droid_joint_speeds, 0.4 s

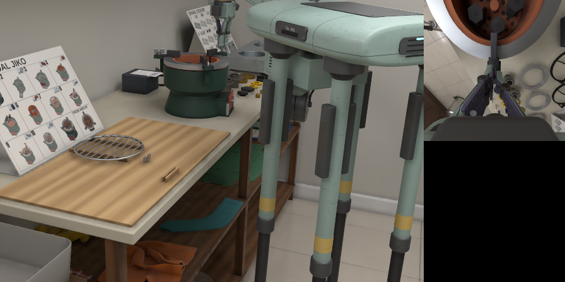R joints 45 116 -74 65 109 -114 -82, 777 -75 239, 0 0 -100, 94 34 0, 3. Torso joints 600. Base. Camera -1031 949 606, 82 -45 -35, -47 -88 3

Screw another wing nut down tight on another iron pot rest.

[0.03, -0.04, 0.00, 0.07, -0.02, 0.03, 0.03, 1.00, 0.000, 0.000, 0.000, 0.000]
